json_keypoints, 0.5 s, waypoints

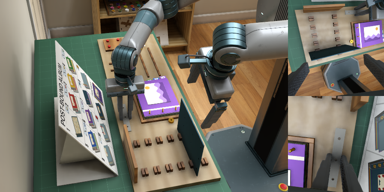R 717 56 30, 0 0 -100, 99 -12 0, 21. L 585 327 304, -3 -36 -93, -8 -93 36, 128. Base. Camera 959 926 924, -25 -71 -66, -95 31 3
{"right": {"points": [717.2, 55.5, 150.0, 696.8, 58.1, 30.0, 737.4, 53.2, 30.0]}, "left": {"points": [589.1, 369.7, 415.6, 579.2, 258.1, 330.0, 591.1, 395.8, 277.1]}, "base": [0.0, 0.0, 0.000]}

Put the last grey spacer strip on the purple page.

{"right": {"points": [714.1, 56.0, 190.2, 704.0, 57.7, 70.2, 723.8, 54.5, 70.1]}, "left": {"points": [589.2, 369.5, 415.7, 579.3, 257.9, 330.1, 591.2, 395.6, 277.2]}}
